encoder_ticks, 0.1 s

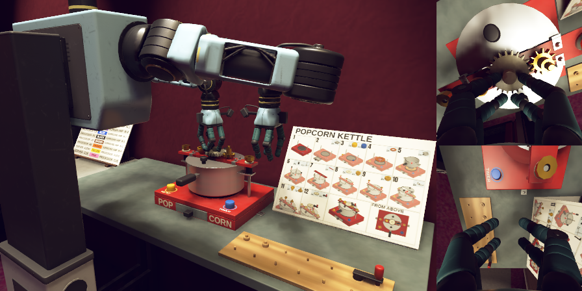R joints 57 72 -64 120 79 -90 46, 403 -295 1051, -1 0 -100, 100 -1 -1, 30, tips 19 -23 131, 19 22 131, -19 23 131, -19 -23 131. L joints 84 5 -97 79 -95 81 -39, 449 -56 1024, 0 0 -100, -41 -91 0, 24, tips 18 21 130, 19 -20 130, -19 -10 127, -19 10 127. Torso joints 839. Base. Camera -400 -687 1301, 79 56 -25, 57 -82 -1
2701,2870,1316,3411,2945,1022,2572,30,19,-23,131,19,22,131,-19,23,131,-19,-23,131,3000,2099,944,2950,969,2972,1610,24,18,21,130,19,-20,130,-19,-10,127,-19,10,127,839,0,0,2048

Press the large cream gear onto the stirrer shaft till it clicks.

2700,2870,1316,3411,2945,1023,2572,30,19,-23,131,19,23,132,-19,23,131,-19,-22,130,3000,2099,944,2950,969,2972,1609,35,18,24,131,19,-25,131,-19,-23,130,-19,23,130,839,0,0,2048
